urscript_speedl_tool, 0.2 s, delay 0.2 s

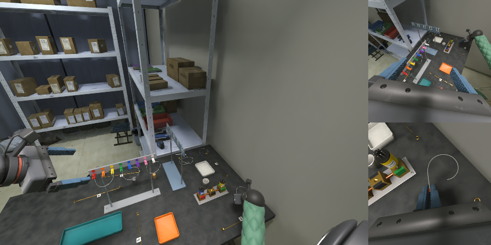R 319 817 575, 0 81 59, 100 0 0, 7. L -318 338 346, 45 58 68, 67 29 -69, 110. Camera 860, 0 48 88, 100 0 0

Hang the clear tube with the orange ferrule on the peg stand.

speedl(in_tool([0.017, -0.001, -0.064, 0.00, 0.00, 0.00]), a=5) # right
rq_move(241) # right
speedl(in_tool([0.000, 0.000, 0.000, 0.00, 0.00, 0.00]), a=5) # left
rq_move(0) # left
